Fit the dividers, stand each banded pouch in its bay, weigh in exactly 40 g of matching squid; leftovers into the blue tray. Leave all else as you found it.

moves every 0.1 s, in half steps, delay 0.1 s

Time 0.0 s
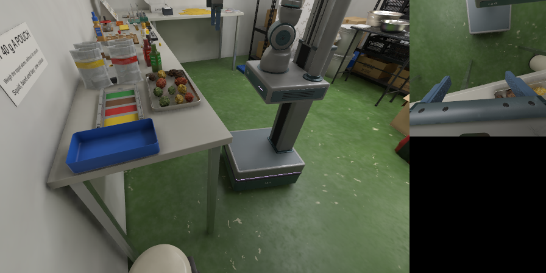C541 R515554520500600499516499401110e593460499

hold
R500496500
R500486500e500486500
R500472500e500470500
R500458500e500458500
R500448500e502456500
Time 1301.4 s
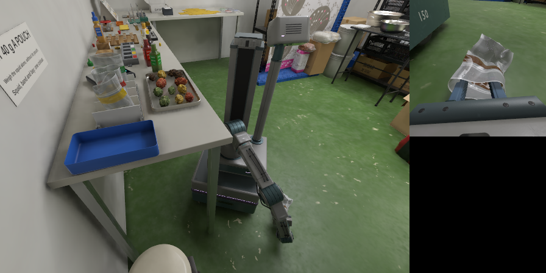C541 R630803407522539589597484484040e583701371

hold
hold
hold
hold
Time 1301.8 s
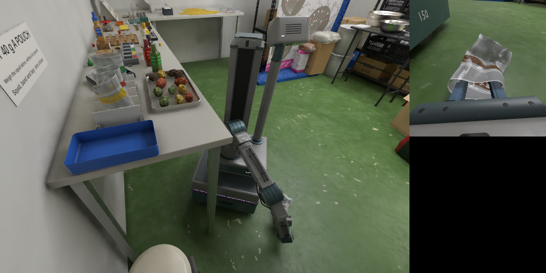C541 R630803407522539589597484484040e583701371

hold
hold
hold
hold
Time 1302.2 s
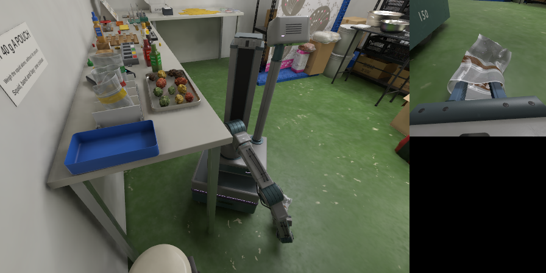C541 R630803407522539589597484484040e583701371

hold
hold
hold
hold
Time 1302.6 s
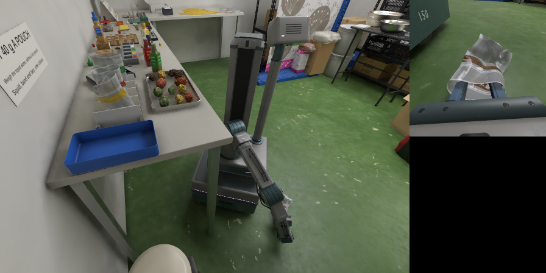C541 R630803407522539589597484484040e583701371

hold
hold
hold
hold
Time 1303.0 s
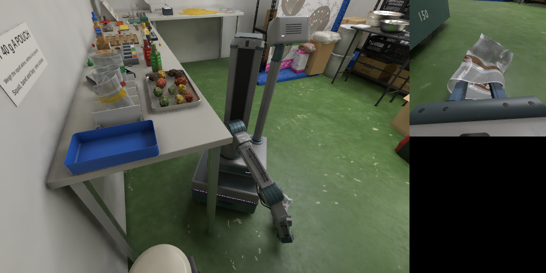C541 R630803407522539589597484484040e583701371

hold
hold
hold
hold
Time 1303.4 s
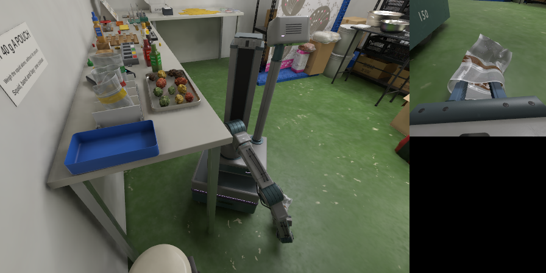C541 R630803407522539589597484484040e583701371

hold
hold
hold
hold
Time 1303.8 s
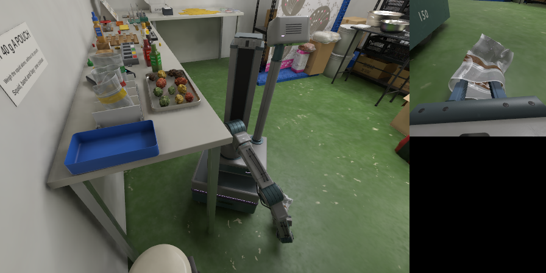C541 R630803407522539589597484484040e583701371

hold
hold
hold
hold
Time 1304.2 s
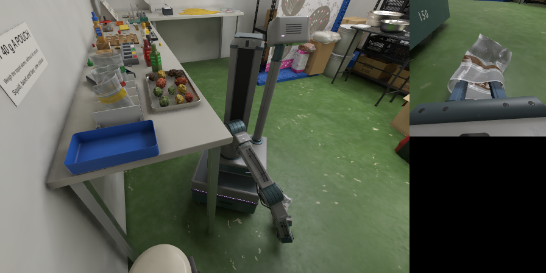C541 R630803407522539589597484484040e583701371

hold
hold
hold
hold
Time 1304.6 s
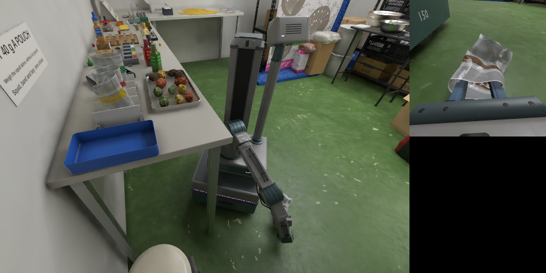C541 R630803407522539589597484484040e583701371

hold
hold
hold
hold
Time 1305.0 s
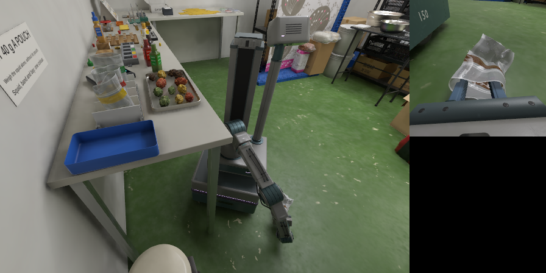C541 R630803407522539589597484484040e583701371

hold
hold
hold
hold
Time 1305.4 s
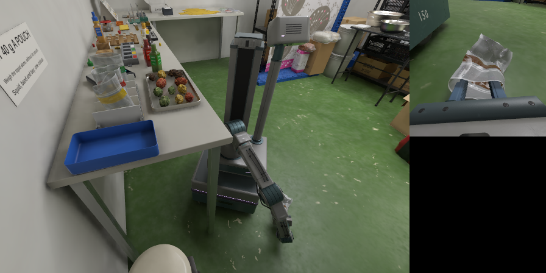C541 R630803407522539589597484484040e583701371

hold
hold
R500500500500500500524
hold
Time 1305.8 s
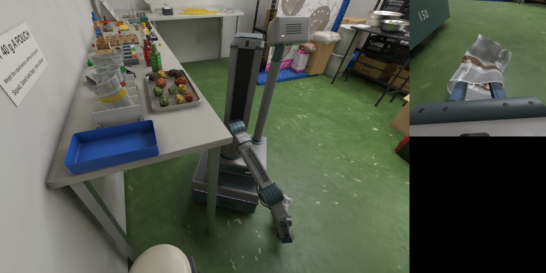C541 R630803407522539589597484484040e583701371

hold
hold
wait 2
R500498500500500502500
R500482498499502504500
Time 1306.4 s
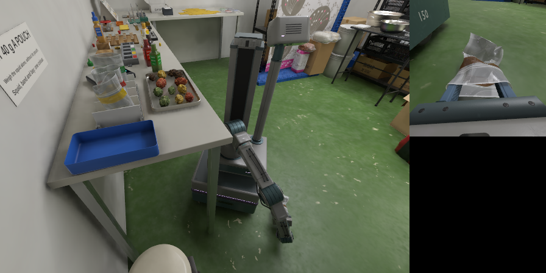C541 R630803407522539589597484484062e583701371

R499466496498504508500
R499456494498504510500
R499452496498504510500
R500446492494504509500
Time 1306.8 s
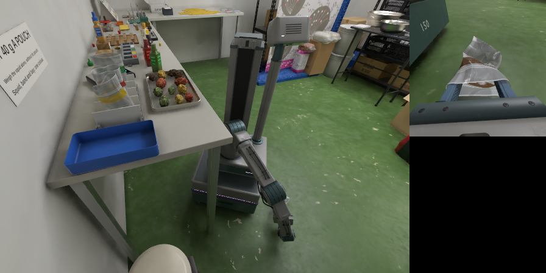C541 R630796406522541589598489481063e583694369

R498440489492504509500
R497436485490502508500
R497434485490502510500
R497432483488504510500
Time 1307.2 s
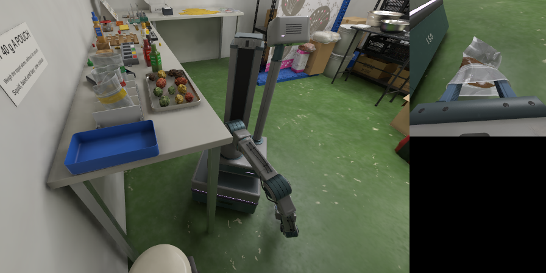C541 R630784404521548585598494479063e583678366

R497434485490504510500
R497438485490504508500
R496444487490502508500
R498464491
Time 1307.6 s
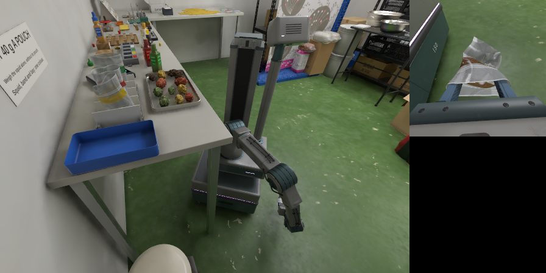C541 R629771401520556581597499477063e583660366

R498486498
hold
hold
hold
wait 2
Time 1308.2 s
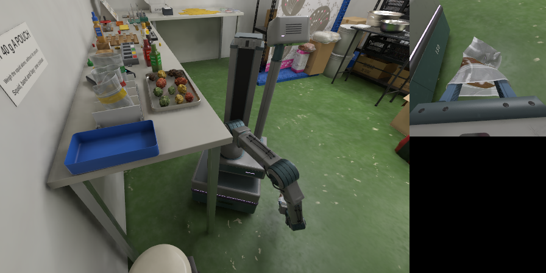C541 R629768400519557580597500477063e583654366

B499500499
B497500497
B496500494
B495500491
B493500488
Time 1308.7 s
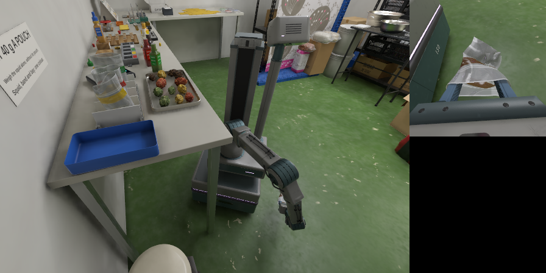C541 R629768400520557580597500476063e583654367

B492500487
B491500486
B490500485
B489500483
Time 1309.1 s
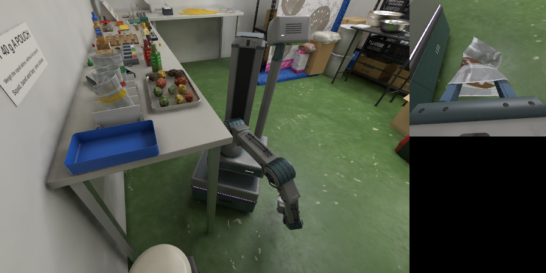C541 R627768400522557579596500473063e580654369

B489500483
B489500483
B489500483
B489500483
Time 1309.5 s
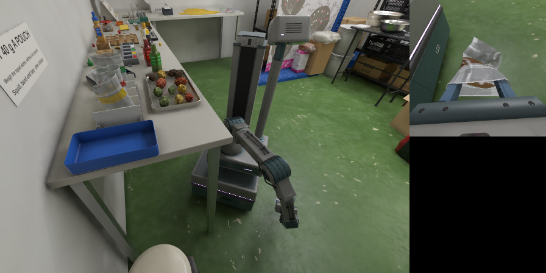C541 R625768401526557578595500468063e576654372

B490500484
B491500485
B491500487
B492500488
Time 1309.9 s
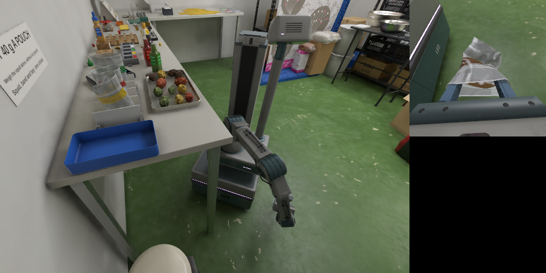C541 R623768402530557576593500464063e573654374

B493500490
B495500492
B497500495
B498500497
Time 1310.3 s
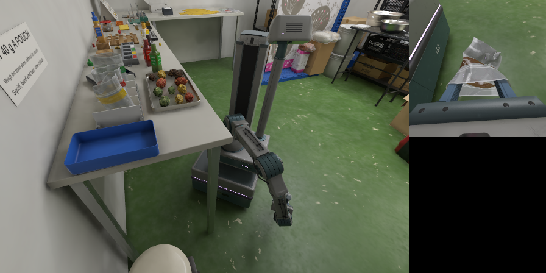C541 R622768402532557576592500462063e571654376

hold
hold
hold
R500498500
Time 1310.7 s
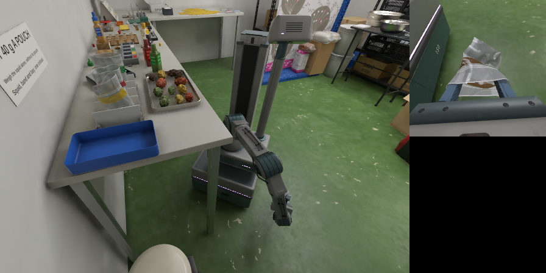C541 R621768402532557575592500461063e571654377

R500494500
R500488500e500488500
R500480500e500480500
R500474500e500474500
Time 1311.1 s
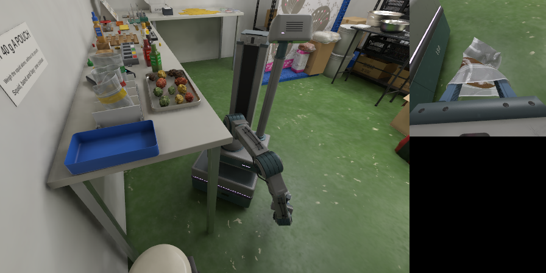C541 R621766402532557575592500461063e571653377

R500468500e500468500
R500460500e500460500
R500454500e500454500
R500450500e500450500
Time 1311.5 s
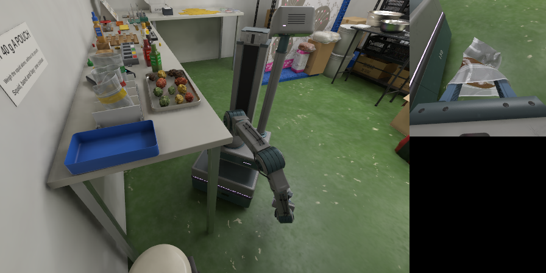C541 R621759402532557575592500461063e571646377

R500444500e498444502
R500452500e498452500
R500456500e500456500
R498456500e500456500
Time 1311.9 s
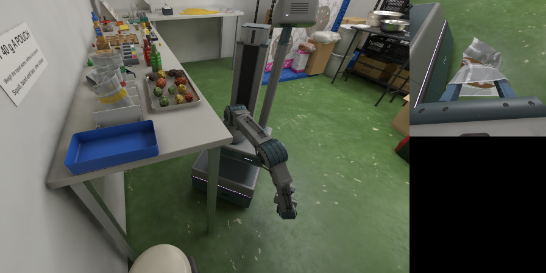C541 R621749402532557575592500461063e570636377

R498456500e500456500
R500458500e500458500
R500456500e500458500
R500460500e500462500
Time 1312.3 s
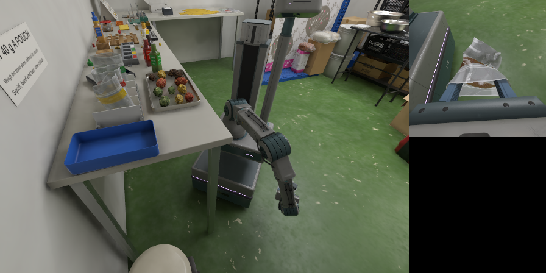C541 R621740402532557575592500461063e570627377

R500462500e500462500
R500462500e500462500
R500462500e500464500
R500466500e500466500
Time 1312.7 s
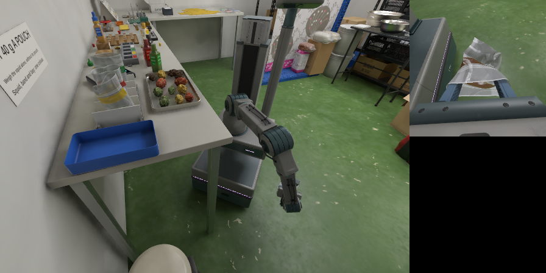C541 R621731402532557575592500461063e570619377

R500464500e500464500
R500464500e500464500
R500464500e500466500
R500466500e500466500
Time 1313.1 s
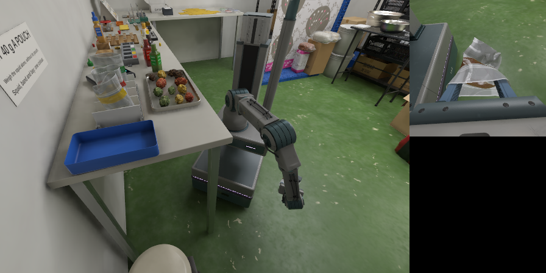C541 R621724402532557575592500461063e570612377

R500466500e500466500
R500466500e500466500
R500466500e500466500
R500462500e500462500
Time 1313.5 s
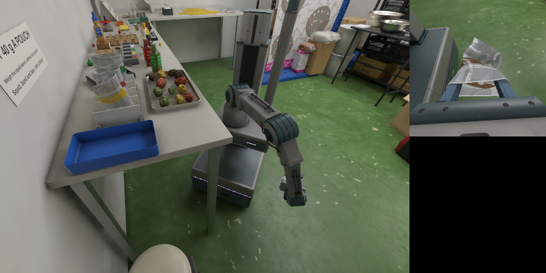C541 R621717402532557575592500461063e570605377

R500464500e500464500
R500466500e500466500
R500466500e500466500
R500462500e500462500
